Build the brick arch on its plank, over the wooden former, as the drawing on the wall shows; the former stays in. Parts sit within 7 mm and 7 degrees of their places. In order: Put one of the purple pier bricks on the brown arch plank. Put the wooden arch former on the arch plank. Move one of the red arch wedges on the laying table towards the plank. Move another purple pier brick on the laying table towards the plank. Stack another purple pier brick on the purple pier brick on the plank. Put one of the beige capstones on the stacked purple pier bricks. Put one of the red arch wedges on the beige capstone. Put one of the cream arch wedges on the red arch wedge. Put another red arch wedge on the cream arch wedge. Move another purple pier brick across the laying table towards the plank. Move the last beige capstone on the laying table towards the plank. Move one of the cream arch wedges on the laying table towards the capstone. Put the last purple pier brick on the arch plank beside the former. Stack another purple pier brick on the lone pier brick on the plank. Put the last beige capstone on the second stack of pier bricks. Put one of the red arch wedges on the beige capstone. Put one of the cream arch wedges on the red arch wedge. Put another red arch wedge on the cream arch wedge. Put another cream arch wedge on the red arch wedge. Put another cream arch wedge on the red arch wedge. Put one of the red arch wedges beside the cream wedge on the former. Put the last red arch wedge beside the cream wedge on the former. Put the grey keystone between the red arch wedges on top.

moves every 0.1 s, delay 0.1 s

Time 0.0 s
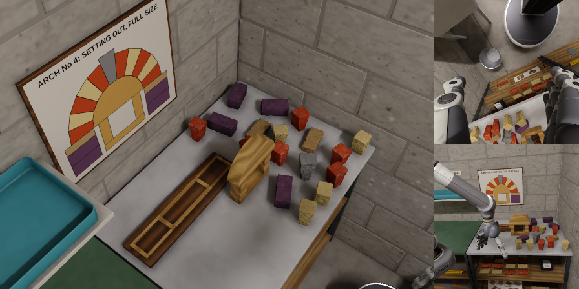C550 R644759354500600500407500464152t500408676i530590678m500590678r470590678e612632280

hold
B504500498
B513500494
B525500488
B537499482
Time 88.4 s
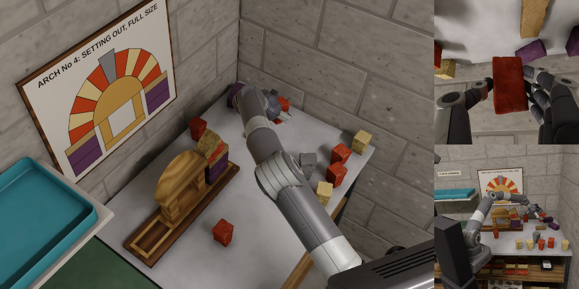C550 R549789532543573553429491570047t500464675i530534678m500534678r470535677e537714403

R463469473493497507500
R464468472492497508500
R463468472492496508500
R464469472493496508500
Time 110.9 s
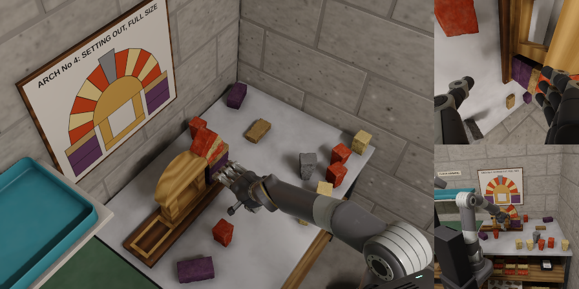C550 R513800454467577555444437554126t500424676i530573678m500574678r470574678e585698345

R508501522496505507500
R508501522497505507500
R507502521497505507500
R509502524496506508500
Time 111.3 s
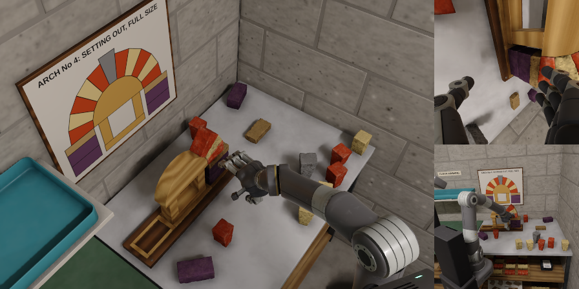C550 R517801463464576554455435561126t500424676i530573678m500574678r470574678e581698350

R510503527496506509500
R511504529496507510500
R512505534495508512500
R513506539494509514500
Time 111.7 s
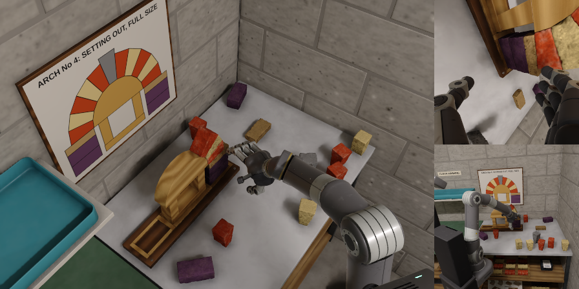C550 R523803479457573553475434571126t500424676i530573678m500574678r470574678e576701360

R515508542494510515500
R516508543494510515500
R515508543494509515500
R515509543494509516500
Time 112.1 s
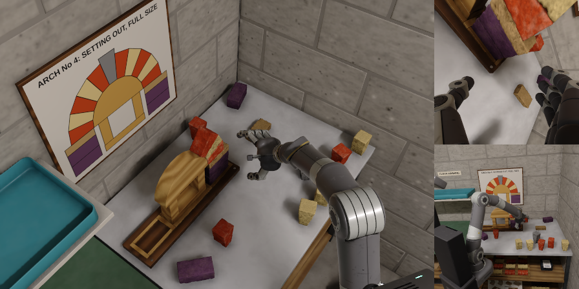C550 R529807498449568552501440580126t500424676i530573678m500574678r470574678e573707376

R515509542493510516500
R515509542493509515500
R514510542493509515500
R515511542493509515500
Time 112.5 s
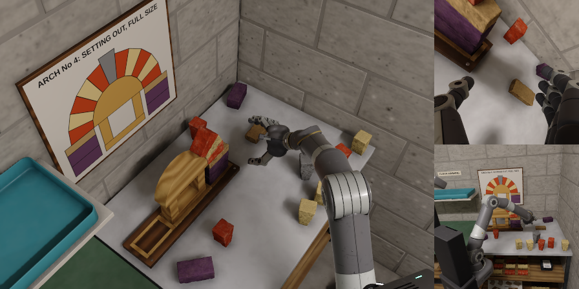C550 R535811515442562552522450584126t500424676i530573678m500574678r470574678e574717394

R514511542492508515500
R513512542492508515500
R512514540492508515500
R511514537492507514500
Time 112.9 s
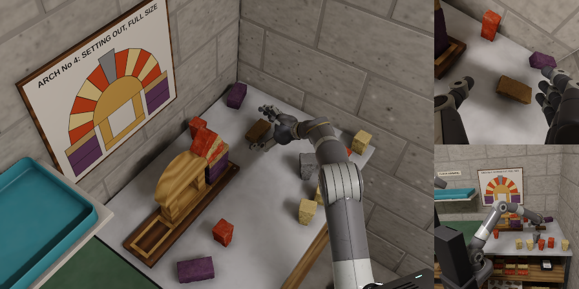C550 R541816533435555552542469585126t500424676i530573678m500574678r470574678e577731410

R508514531494505511500
R504513524496504509500
R501508513498503505500
R500503504499502502500
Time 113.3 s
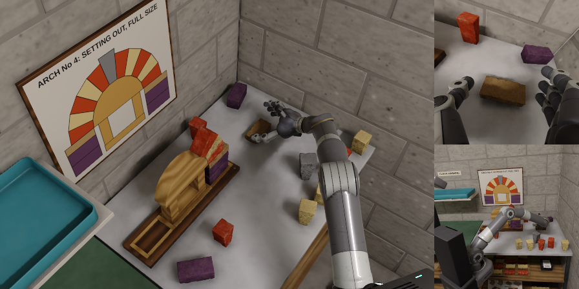C550 R544821544431550552550481584126t500424676i530573678m500574678r470574678e580743419

hold
hold
hold
hold
R499500500
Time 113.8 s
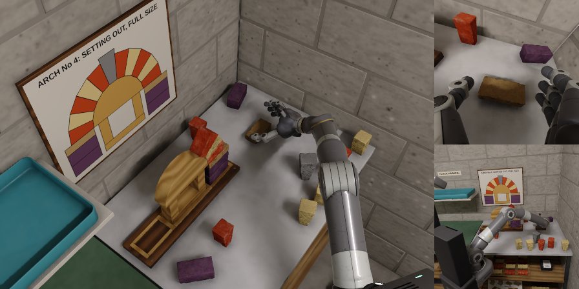C550 R543821544431550553551482584126t500424676i530573678m500574678r470574678e580743419

R498500500
hold
hold
hold
R497509502
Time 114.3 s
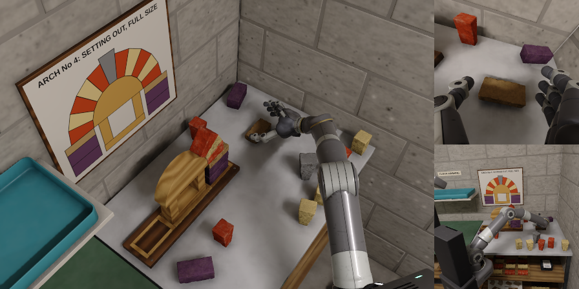C550 R543821544431550553551482584126t500424676i530573678m500574678r470574678e580743419

R494518505
R493522506
R494519506t500505500i500496500m500495500r500497500
R495515504t500513500i500488500m500487500r500489500
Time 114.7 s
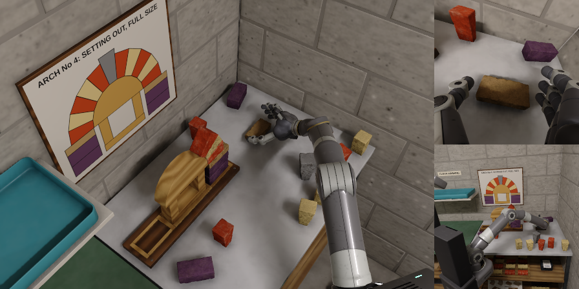C550 R540829546431550552551482584126t500424676i530573678m500574678r470574678e579749423

R496511503t500512500i500488500m500487500r500489500
R498505501i500488500m500487500r500489500
Rt500494500i500496500m500497500r500501500
Rt500502501i500498500m500498500r500496500
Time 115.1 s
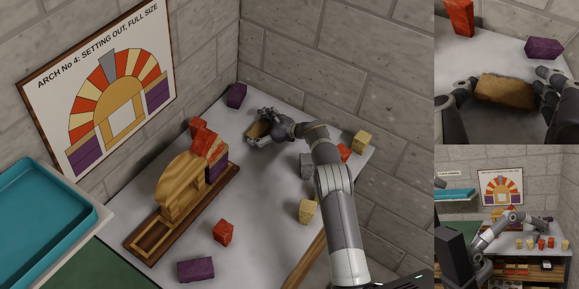C550 R539832547431550552551482584102t500433676i530559678m500558678r470565678e579751424

Rt500513502i500495501m500495501r500492501
Rt500522501i500491501m500491501r500487501
R500498500i500492500
R500490500t500523498i500489499m500488499r500478499
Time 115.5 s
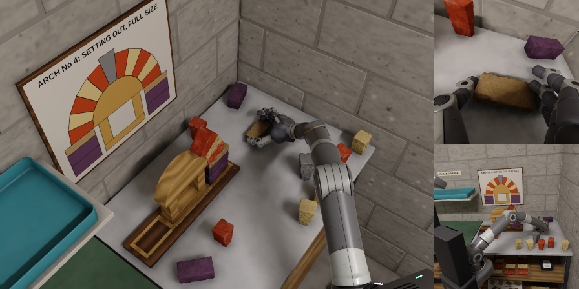C550 R539833547431550553551482584094t500437677i530553679m500554679r470566678e579751424

R500481498t500522498i500491499m500489499r500475499
R498472489t500522498i500492499m500491499r500471499
R496469478t500522498r500469499
R494474465t500521498m500494499r500473499e493462474
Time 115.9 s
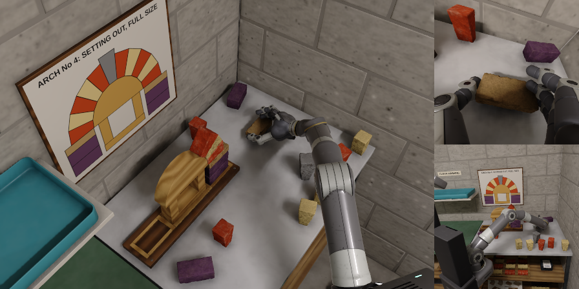C550 R538823542431550553551482584086t500439676i530542677m500548678r470568678e578742418

R493482457t500519499i500500501m500495500r500476500
R492490458t500517500i500501501m500496500r500477500
R494494466t500516500i500502500m500497500r500478500
R497497481t500515500m500498500
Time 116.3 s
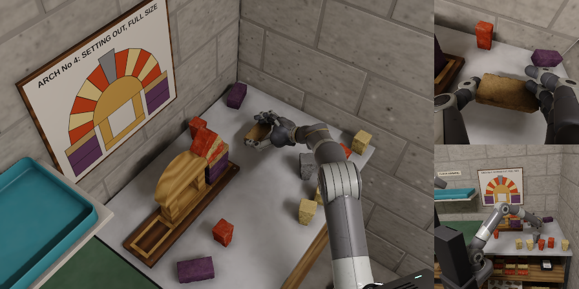C550 R535818527432550553552482584085t500439676i530542678m500548678r470568678e577728406

Rt500514500i500502500r500479500
R500500500r500478500
R500500500500499500500r500476500
hold
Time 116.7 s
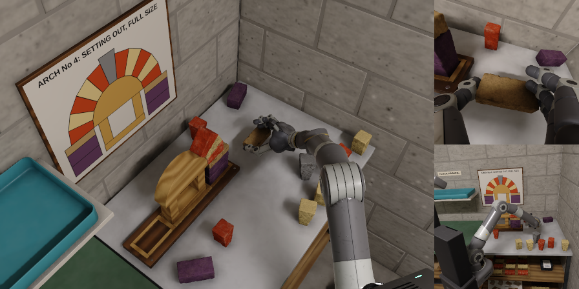C550 R535818524431550553551482584085t500439676i530544678m500548678r470568678e577727406

R500498498
R498499486
R495499472
R493498460499500501500
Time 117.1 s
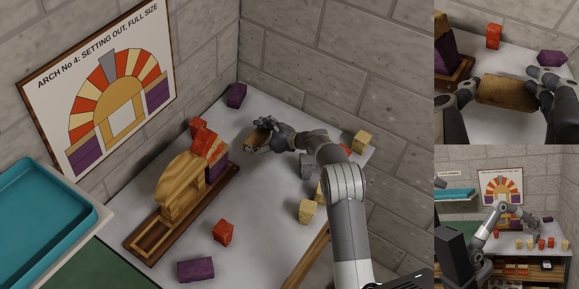C550 R534818518431550553551482584086t500439676i530544678m500548678r470568678e577723402

R492498453
R492499449499499501500
R491499446
R491500446499499501500
